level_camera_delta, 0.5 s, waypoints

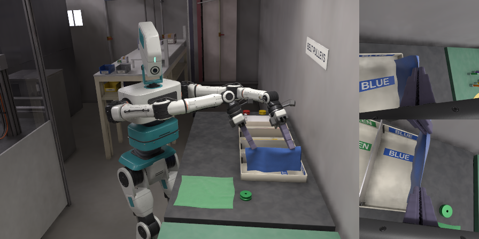R 307 676 1377, 43 86 -27, -14 -23 -96, 2. L 477 678 1354, 23 72 -65, -12 -64 -76, 2. Base. Camera 844, -2 36 93, 100 5 0

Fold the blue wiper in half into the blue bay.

R500527500499501500503 L500528501499500500502 B500500500
